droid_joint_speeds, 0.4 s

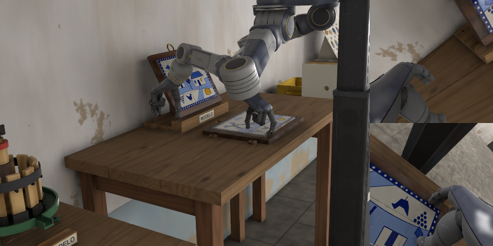R joints -14 67 -97 86 97 -77 -83, 188 110 38, 13 0 -99, -99 -1 -13, 68, tips 15 5 124, 24 89 125, 7 89 125, -10 40 65, -21 39 60. L joints 93 68 -97 118 50 -61 29, 422 330 121, 0 0 -100, -100 0 0, 68, tips 15 -5 124, 24 -88 125, 6 -88 126, -10 -41 66, -21 -39 59. Torso joints 635. Base. Camera -541 1540 522, 57 -77 -27, -81 -58 -5

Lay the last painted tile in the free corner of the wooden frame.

[0.25, 0.09, 0.02, 0.29, 0.03, 0.03, 0.32, 0.29, 0.000, 0.000, 0.000, -0.002, -0.001, 0.000, 0.000, 0.000, 0.000, 0.000, 0.000, 0.000, 0.000, 0.000, 0.000, 0.00, -0.01, -0.01, 0.00, -0.01, 0.00, 0.00, 0.30, 0.000, 0.000, 0.000, 0.000, 0.000, 0.000, 0.000, 0.000, 0.000, 0.000, 0.000, 0.000, 0.000, 0.000, 0.000, 0.003, 0.000, 0.000, 0.000]
